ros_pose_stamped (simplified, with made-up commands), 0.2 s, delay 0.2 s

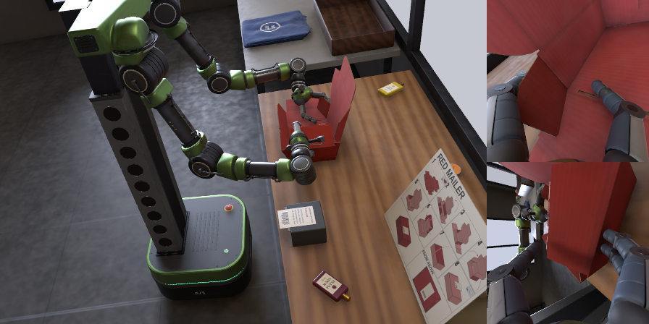R 547 -139 118, 13 85 -51, 24 -53 -81, 93, tips 0 -51 145, 12 60 146, -12 59 146. L 637 113 34, 61 -72 -32, -78 -47 -42, 73, tips 0 46 146, 12 -44 147, -12 -44 147. Base. Camera 518 -1466 1235, -11 74 -67, 99 2 -15
right_pose: {position: {x: 0.5474, y: -0.1387, z: 0.1177}, orientation: {x: -0.867, y: -0.072, z: -0.116, w: 0.480}}
right_gripper: {position: 0.0934}
right_thumb: {thumb_x: 0.0000, thumb_y: -0.0509, thumb_z: 0.1453}
right_index: {index_x: 0.0115, index_y: 0.0603, index_z: 0.1462}
right_middle: {middle_x: -0.0115, middle_y: 0.0589, middle_z: 0.1462}
left_pose: {position: {x: 0.6366, y: 0.1134, z: 0.0335}, orientation: {x: 0.641, y: -0.501, z: 0.569, w: 0.120}}
left_gripper: {position: 0.0726}
left_thumb: {thumb_x: 0.0000, thumb_y: 0.0458, thumb_z: 0.1456}
left_index: {index_x: 0.0115, index_y: -0.0437, index_z: 0.1465}
left_middle: {middle_x: -0.0115, middle_y: -0.0442, middle_z: 0.1466}
base: {forward: 0.0000, left: 0.0000, turn_left: 0.000}

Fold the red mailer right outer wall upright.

right_pose: {position: {x: 0.5492, y: -0.1378, z: 0.1121}, orientation: {x: -0.866, y: -0.074, z: -0.114, w: 0.482}}
right_gripper: {position: 0.0813}
right_thumb: {thumb_x: 0.0000, thumb_y: -0.0431, thumb_z: 0.1459}
right_index: {index_x: 0.0115, index_y: 0.0551, index_z: 0.1471}
right_middle: {middle_x: -0.0115, middle_y: 0.0537, middle_z: 0.1474}
left_pose: {position: {x: 0.6310, y: 0.1166, z: 0.0275}, orientation: {x: 0.660, y: -0.463, z: 0.589, w: 0.060}}
left_gripper: {position: 0.0802}
left_thumb: {thumb_x: 0.0000, thumb_y: 0.0549, thumb_z: 0.1454}
left_index: {index_x: 0.0115, index_y: -0.0424, index_z: 0.1467}
left_middle: {middle_x: -0.0115, middle_y: -0.0439, middle_z: 0.1466}
base: {forward: 0.0000, left: -0.0002, turn_left: 0.000}
